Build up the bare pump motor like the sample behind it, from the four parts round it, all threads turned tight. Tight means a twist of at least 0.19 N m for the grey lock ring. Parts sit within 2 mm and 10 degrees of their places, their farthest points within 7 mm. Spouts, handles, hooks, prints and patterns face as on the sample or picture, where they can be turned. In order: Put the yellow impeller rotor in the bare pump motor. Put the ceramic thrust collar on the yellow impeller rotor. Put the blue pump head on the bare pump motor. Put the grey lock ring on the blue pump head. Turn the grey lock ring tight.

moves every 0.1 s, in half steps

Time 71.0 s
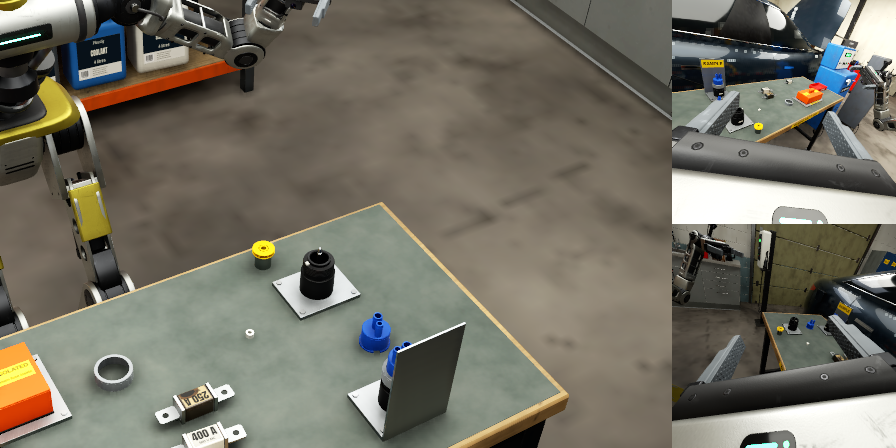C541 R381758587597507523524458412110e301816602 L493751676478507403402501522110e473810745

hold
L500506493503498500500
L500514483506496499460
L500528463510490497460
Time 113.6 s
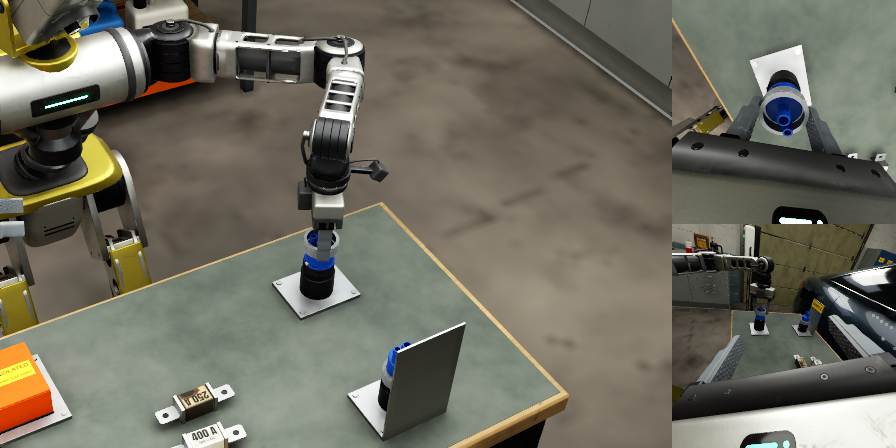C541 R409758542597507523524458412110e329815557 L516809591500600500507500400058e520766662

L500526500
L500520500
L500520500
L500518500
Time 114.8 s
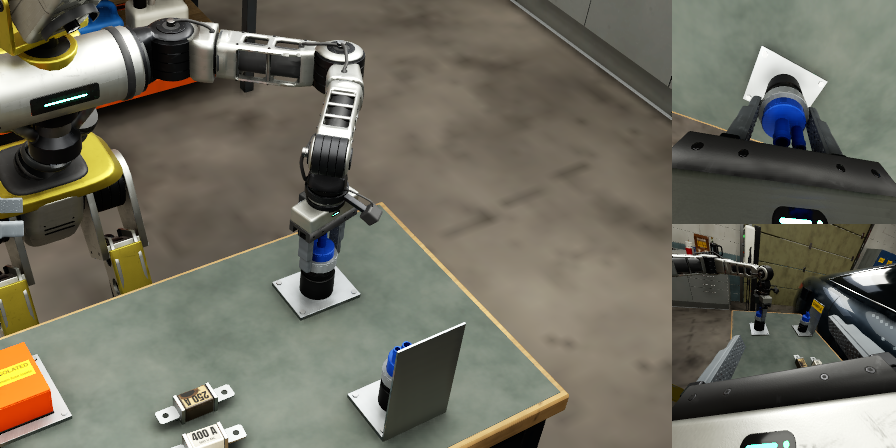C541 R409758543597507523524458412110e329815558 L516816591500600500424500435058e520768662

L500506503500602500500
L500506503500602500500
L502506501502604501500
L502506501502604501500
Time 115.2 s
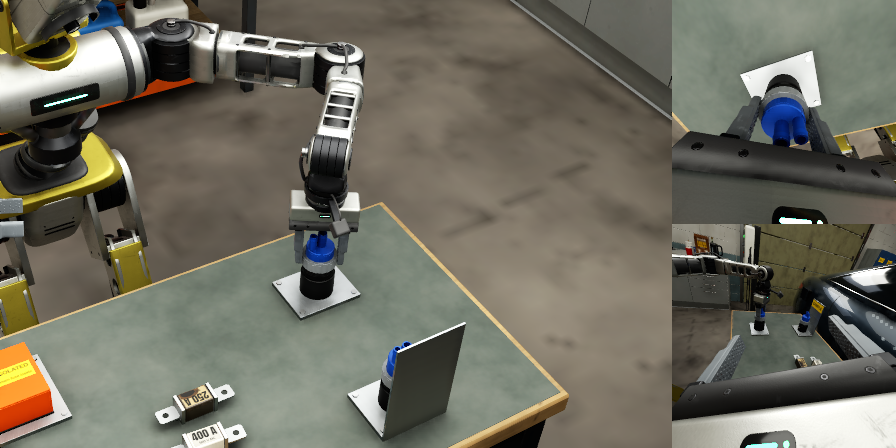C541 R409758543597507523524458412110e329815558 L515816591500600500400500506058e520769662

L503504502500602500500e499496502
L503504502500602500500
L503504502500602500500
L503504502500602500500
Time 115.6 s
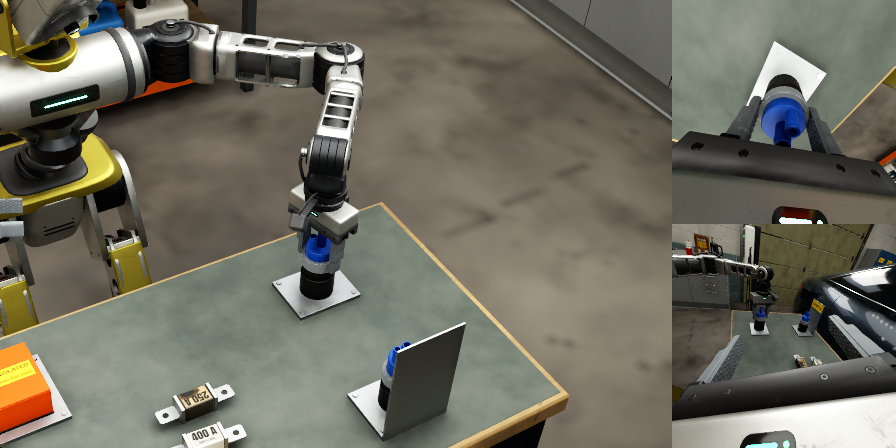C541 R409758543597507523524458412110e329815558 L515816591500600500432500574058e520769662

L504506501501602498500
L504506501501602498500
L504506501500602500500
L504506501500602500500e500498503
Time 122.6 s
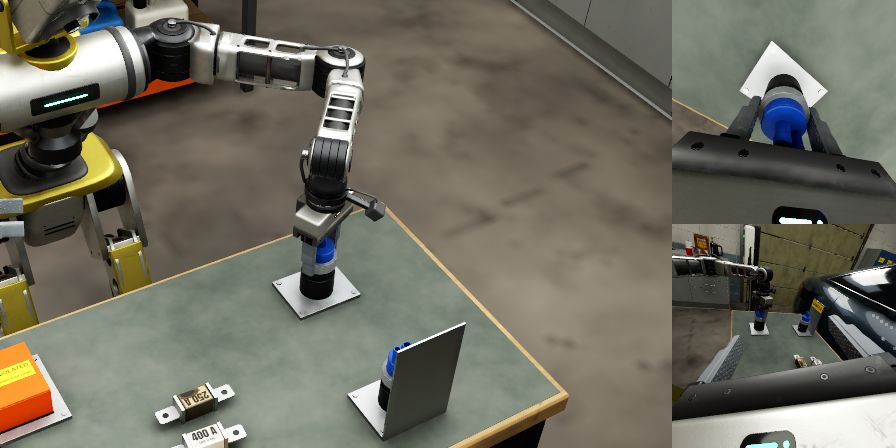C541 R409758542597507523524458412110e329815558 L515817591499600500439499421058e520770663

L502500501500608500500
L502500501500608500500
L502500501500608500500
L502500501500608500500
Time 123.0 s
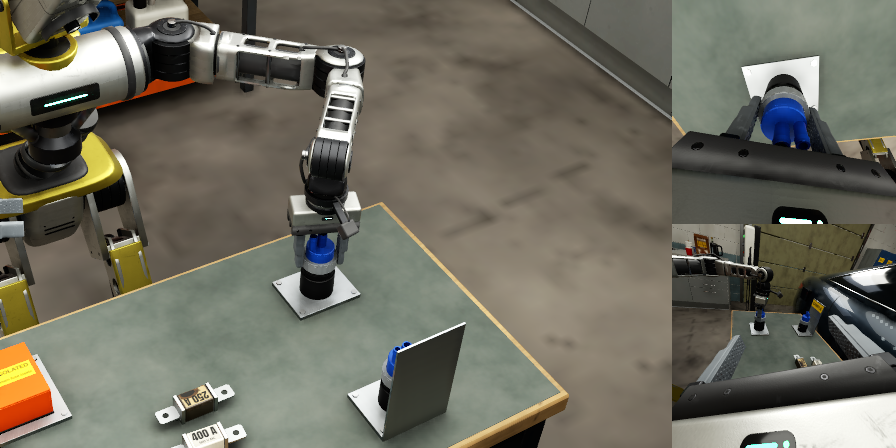C541 R409758542597507523524458412110e329815558 L515817591499600500402499480058e520770662

L502500501500608500500
L502500501500608500500
L502500501500606500500
L503500502500606500500
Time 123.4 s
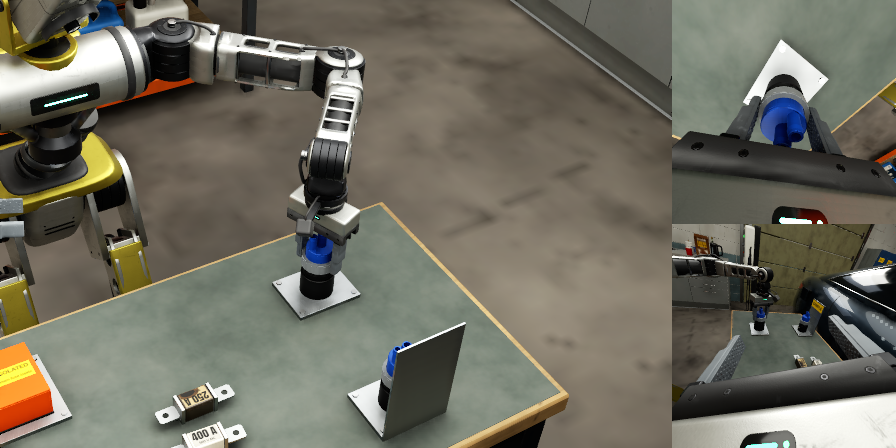C541 R409758542597507523524458412110e329815558 L515817591500600501424500565058e520771662

L503500502500608500500e502492504
L503500502500608500500
L502500501500608500500
L502500501500608500500
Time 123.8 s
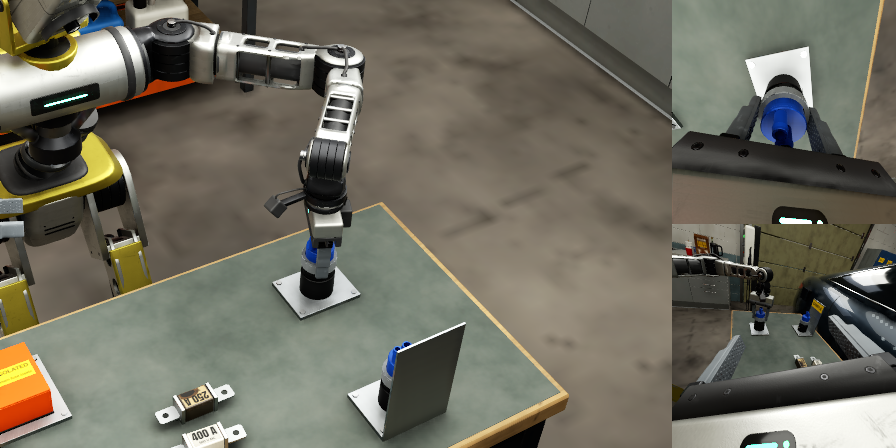C541 R409758542597507523524458412110e329815558 L515817591500600500495500600058e520770662

L503500500500608500500
L503500500500606500500
L503500500500606500500
L503500500500608500500
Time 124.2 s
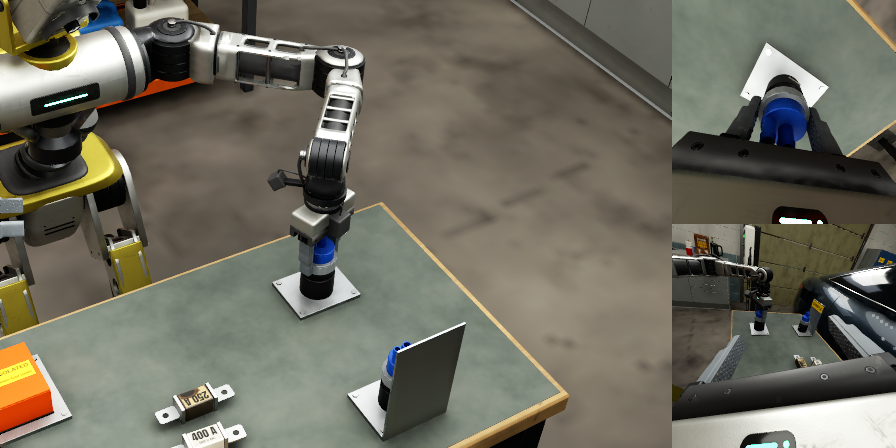C541 R409758543597507523524458412110e329815558 L515817591501600500569499573058e520770662

L503500500500604500500
L503500500500584500500
L503500500500560500500
L503500500500532500500
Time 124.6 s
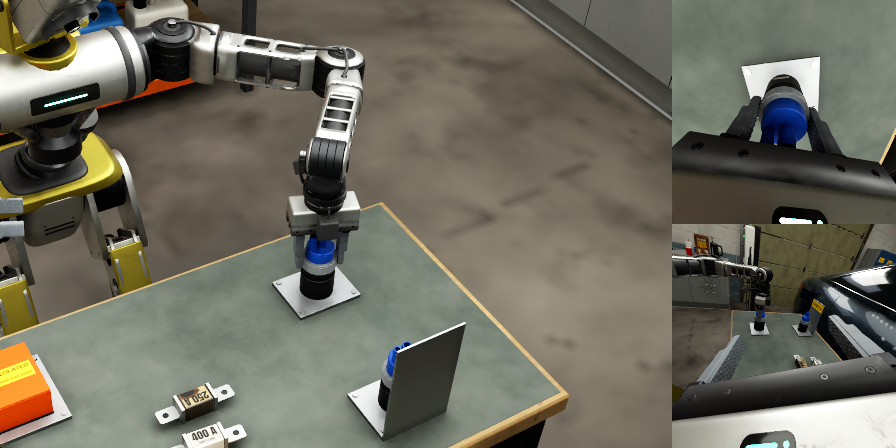C541 R409758543597507523524458412110e329815558 L515817591501600500598499522058e520771663

hold
hold
L503500500500498500511
L503500500500492500500e502490501
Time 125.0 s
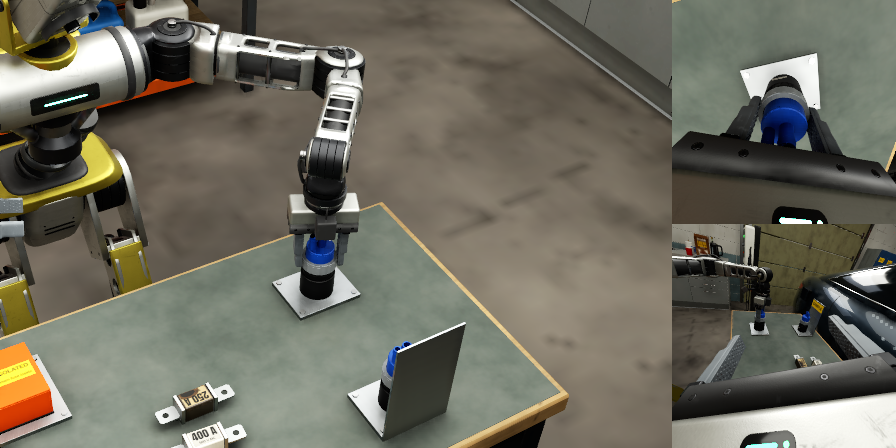C541 R409758543597507523524458412110e329815558 L515817591501600500599499513060e520771663

L503500500500468500500
L500500500500442500500
L497500500500418500500
L498500499500402500500
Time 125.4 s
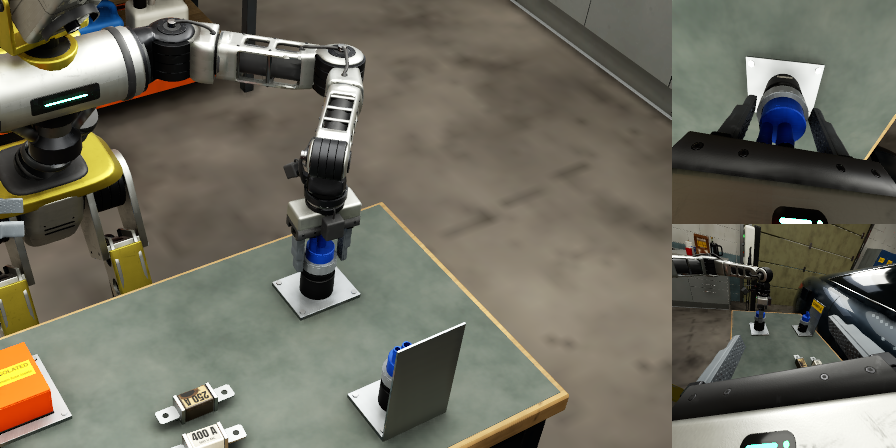C541 R409758542597507523524458412110e329815558 L516817591501600500586499551069e520770663

L500500500500394500500
L500500500500394500500
L500500500500394500500
L500500500500394500500
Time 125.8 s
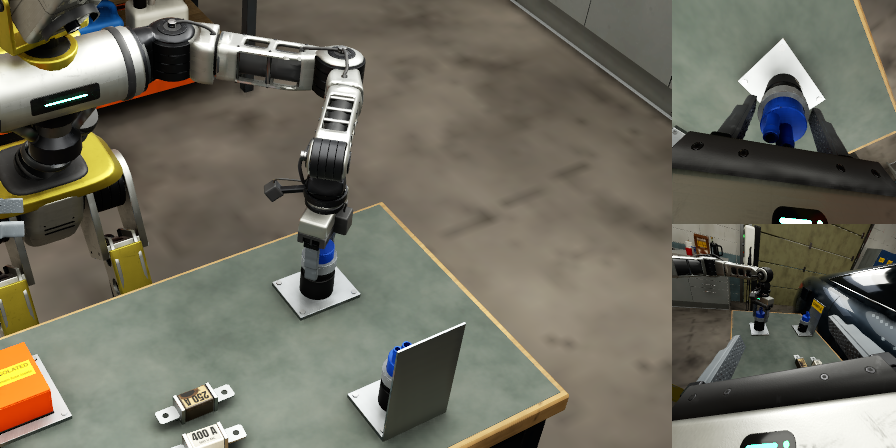C541 R409758543597507523524458412110e329815558 L516817591501600501524499597069e520770662

L500500500500394500500
L500500500500394500500e502492504
L500500500500394500500
L500498500498394499500
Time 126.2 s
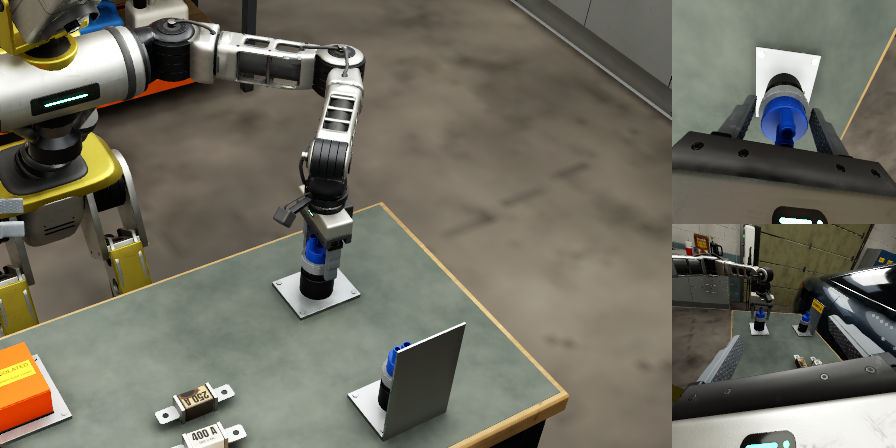C541 R409758543597507523524458412110e329815558 L516817591500600501447499585069e520770662

L500500500500394500500
L500500500500392500500
L500502500500392500500
L499500502500394500500
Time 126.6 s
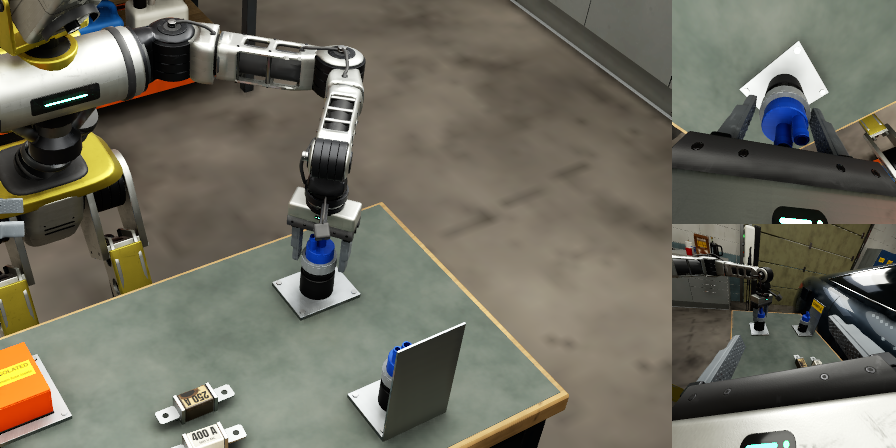C541 R409758542597507523524458412110e329815558 L516817591500600501402500520069e520770662

L500500500500394500500
L500500500500394500500
L500500500500394500500
L500500500500394500500e502492501
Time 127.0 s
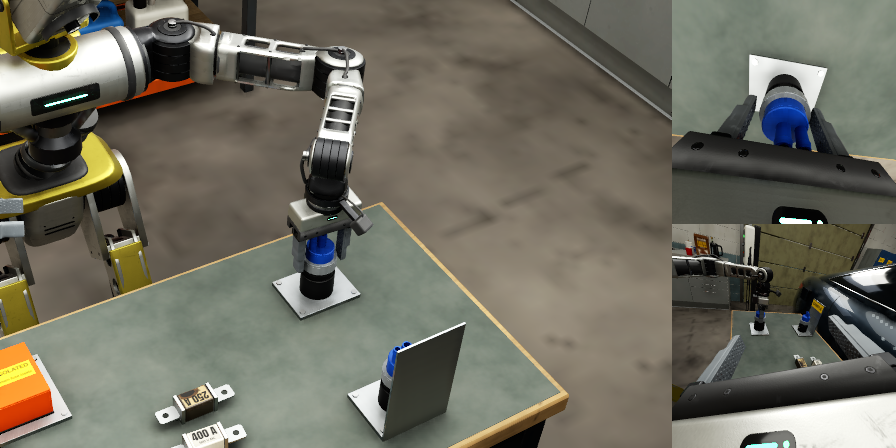C541 R409758542597507523524458412110e329815558 L516817591499600500418499443069e520771663

L500500500500394500500
L500498500500394500500
L500500500500394500500
L500502500500394500500
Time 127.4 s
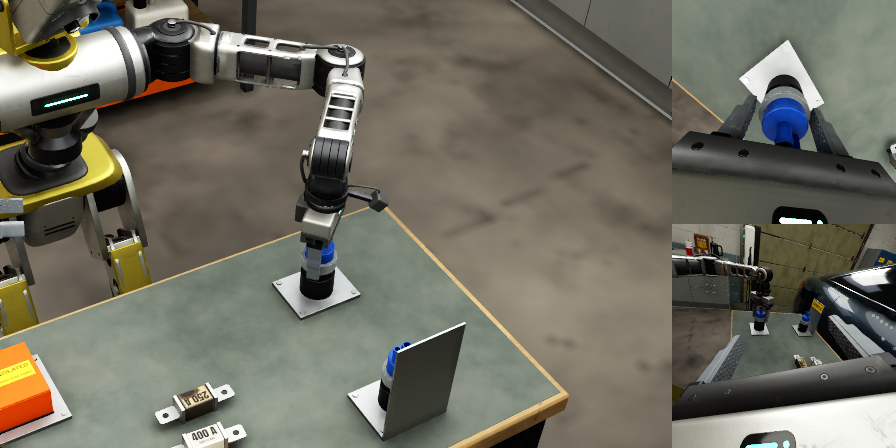C541 R409758543597507523524458412110e329815558 L516817591500600499484499401069e520770663

L500500500500394500500
L500500500500394500500
L500500500500392500500
L500500500502396501500
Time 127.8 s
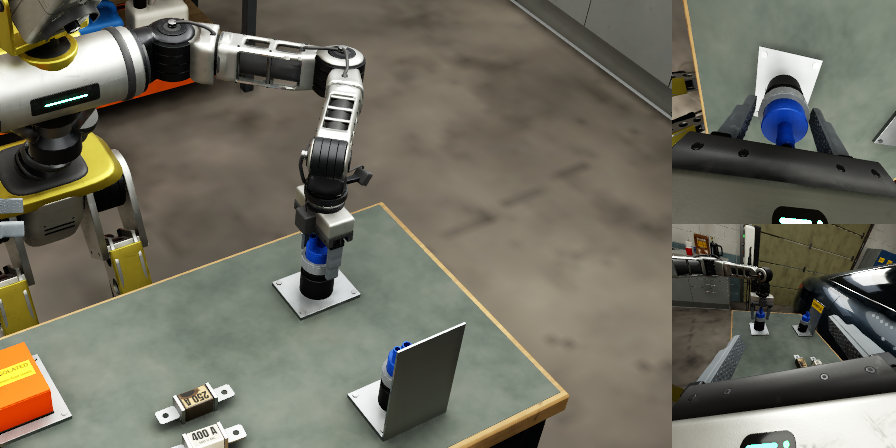C541 R409758542597507523524458412110e329815558 L516817591500600499560499420069e520771663

L500500500502418501500
L500500500500440500500e501490498
L500500500500462500500
L500498500500480500482
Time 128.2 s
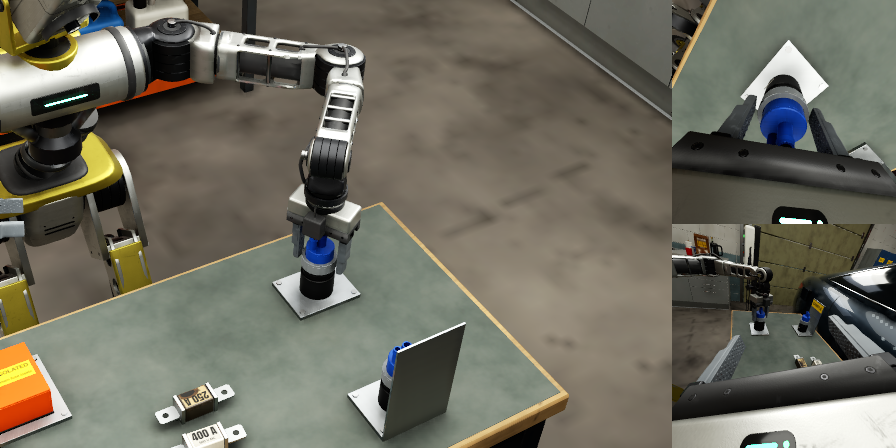C541 R409758543597507523524458412110e329815558 L516817591500600499590500457069e520770663

hold
L501500498500506500500
L501500498500530500500
L501500498500556500500
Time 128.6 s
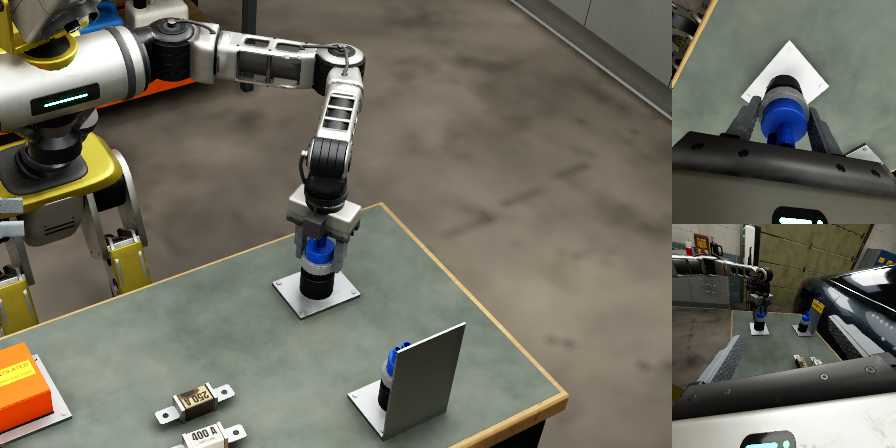C541 R409758543597507523524458412110e329815558 L515817591500600500587500452058e520770663

L501500498500582500490
L500500500500600500500
L500500500500608500500
L500500500500608500500
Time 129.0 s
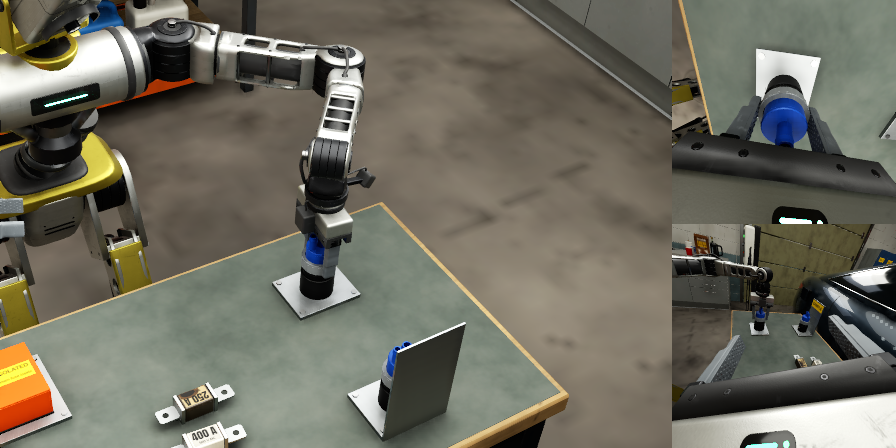C541 R409758542597507523524458412110e329815558 L516817591500600500535500406058e520770663

L500500500500608500500
L500500500500608500500
L500500500500608500500
L499500502500606500500
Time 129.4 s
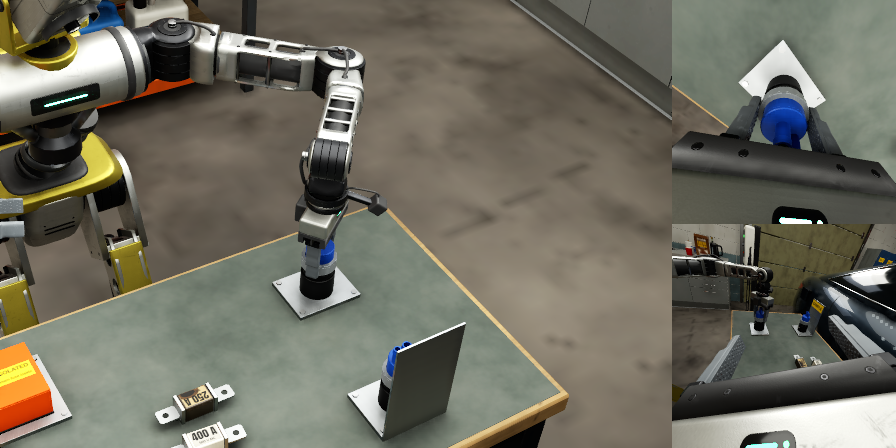C541 R409758542597507523524458412110e329815558 L516817591500600500456500410058e520771662

L499500502500606500500e502492501
L500500503500608500500
L500500503500608500500
L500500503500608500500
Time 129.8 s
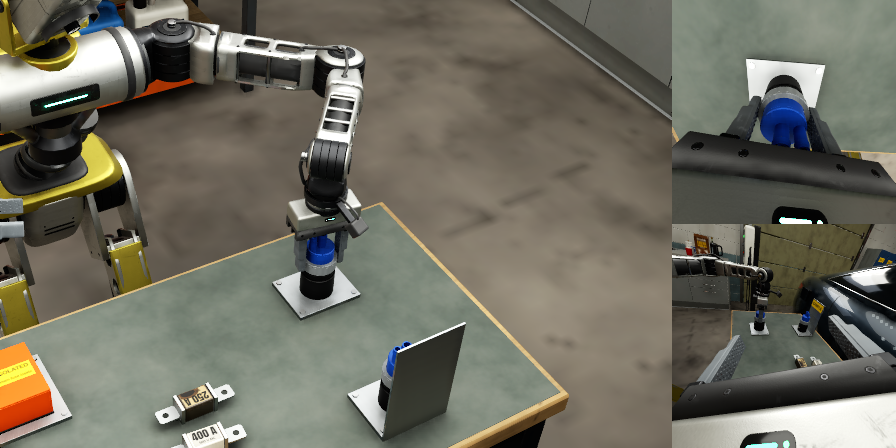C541 R409758542597507523524458412110e329815558 L515818591500600500405500469058e520770662

L500502503500608500500
L500502503500608500500
L502502504500608500500
L503502502502608501500
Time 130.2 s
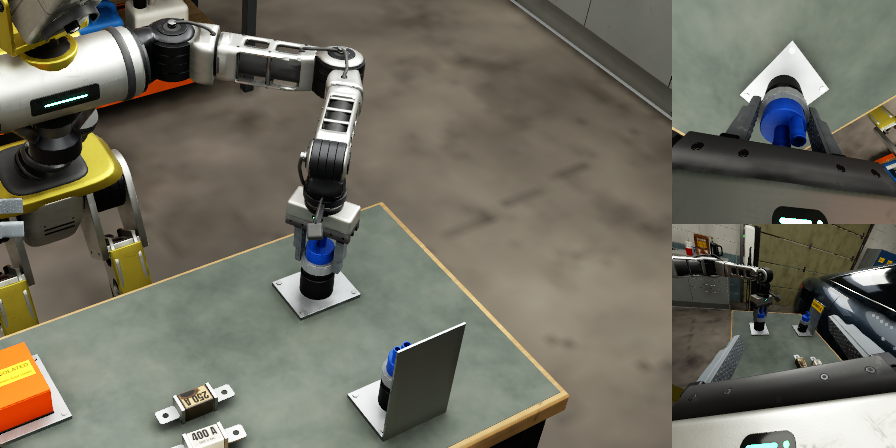C541 R409758542597507523524458412110e329815558 L515818591500600500413500548058e520771662

L503502502502606501500
L503502502500606500500e502492501
L503502502500608500500
L503502502502608501500
